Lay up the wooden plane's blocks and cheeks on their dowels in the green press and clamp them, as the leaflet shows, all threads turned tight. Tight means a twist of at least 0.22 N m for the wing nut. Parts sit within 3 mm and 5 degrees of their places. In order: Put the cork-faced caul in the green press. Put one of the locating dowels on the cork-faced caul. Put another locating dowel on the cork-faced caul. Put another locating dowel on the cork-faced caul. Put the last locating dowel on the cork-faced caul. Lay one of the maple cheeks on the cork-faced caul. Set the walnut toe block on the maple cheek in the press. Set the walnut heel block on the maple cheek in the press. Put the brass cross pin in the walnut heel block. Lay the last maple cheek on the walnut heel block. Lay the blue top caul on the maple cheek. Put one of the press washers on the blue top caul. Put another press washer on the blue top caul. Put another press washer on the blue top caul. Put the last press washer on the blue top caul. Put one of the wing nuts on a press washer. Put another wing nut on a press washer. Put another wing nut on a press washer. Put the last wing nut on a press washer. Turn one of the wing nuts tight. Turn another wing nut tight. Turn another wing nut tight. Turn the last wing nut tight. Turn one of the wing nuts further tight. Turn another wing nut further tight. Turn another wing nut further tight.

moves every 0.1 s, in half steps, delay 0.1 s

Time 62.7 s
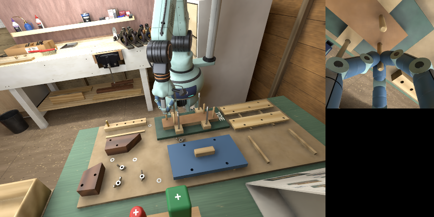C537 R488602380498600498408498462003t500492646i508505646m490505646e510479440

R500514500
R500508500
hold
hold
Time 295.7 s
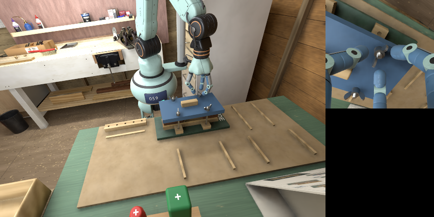C537 R528589393500600500600500506034t500475647i522512647m478513647e486473447

R500518500
hold
hold
Rt500505500i496498500m503498500
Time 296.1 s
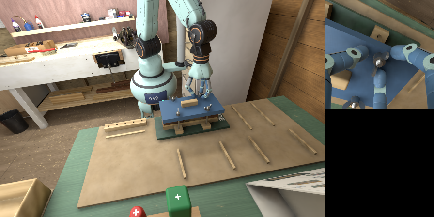C537 R528593393500600500600500505033t500475647i522512647m479513646e488474445

hold
Rt500505500i495498500m504497500
Rt500505500i495497500m504498500
Rt500505500i499500500m504498500
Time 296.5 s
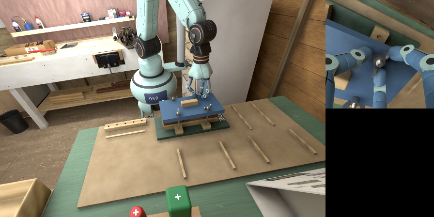C537 R528593393500600500600500505024t500481647i518510647m482510646e488474445

Rt500505500i500500499m504498500
Rt500505500m504498500
Rt500505500m504497500
Rt500501499i498499499m501499499
Rt500506497i491495497m507495496
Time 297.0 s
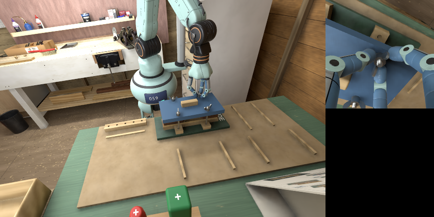C537 R528593393500600500600500505018t500486647i518510646m486509647e487474445

Rt500511493i485491492m514491491
Rt500515492i482490490m517489489
Rt500515492i489492493m515489490
Rt500515492
Ri490491494
Rm514489491
hold
R500500500500508500500
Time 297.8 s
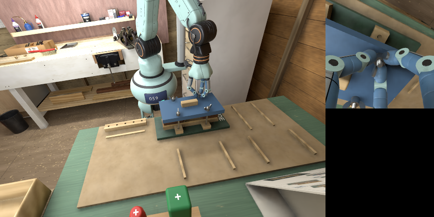C537 R528594393500600500600500505010t500487646i511508644m489507645e488474445

R500500500500542500500m513488491
R501500502500578500500
R501500502500596500500
R500500500500598500500i490493494m512485490
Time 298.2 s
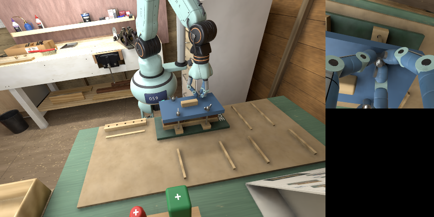C537 R528594393500600500594500466010t500487646i512506644m490508645e488474445

R500500500500600500500
R500500500500600500500
R500498500499598498500m511484490
R500498500499600498500t500511495i496497498m506487494
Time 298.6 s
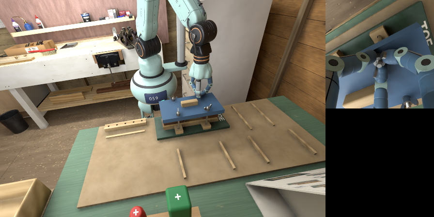C537 R528594393500600500546500411010t500487646i512506644m490508645e488474445

R500500500500600500500t500512494i494496497m507485493
R500500500500598500500t500514493i493495496m509484492
R501500502500600500500t500511494i496497498m506486494
R501500502500600500500
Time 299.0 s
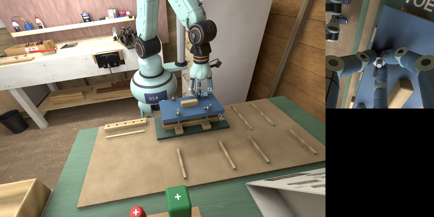C537 R528593393500600500474500404010t500487646i512506644m489508645e488474445

R501500502500600500500t500514493m507485493
R501500502500600500500t500515492i494496496m508483491
R501500502500600500500t500516491i492496495m509481490
R500500500500600500500t500517491i491496495m510480489
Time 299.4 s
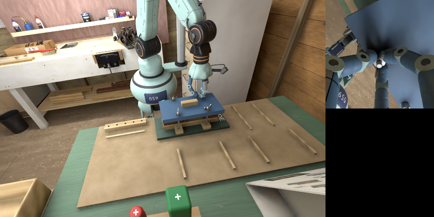C537 R528594393500600500415500447010t500487646i512505644m491510645e488474445

R501498502500600500500t500515492i491497496m508478490
R501498502500600500500i491498496
R501498502500600500500
R503498500498594501500
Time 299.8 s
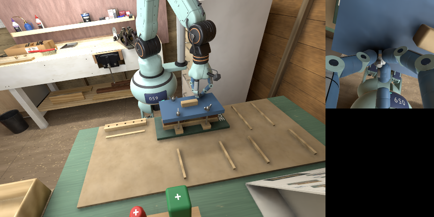C537 R528593393501600500402501519009t500487646i513505644m495510644e487474445

R502500499500558503500i490498496m502479493
R502500499501524502500
hold
hold
